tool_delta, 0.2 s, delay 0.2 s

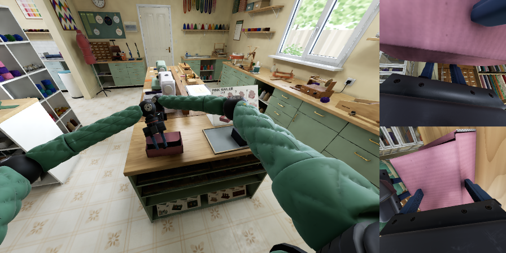R -180 516 628, 14 69 -71, -12 72 68, 102. L -150 487 480, 33 81 -48, 93 -20 31, 36. Base. Head -14 36. Camera 619, 0 60 80, 100 0 0

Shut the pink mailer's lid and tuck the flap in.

R500498502499500499499 L546494514521552507499 B500500500 E500499
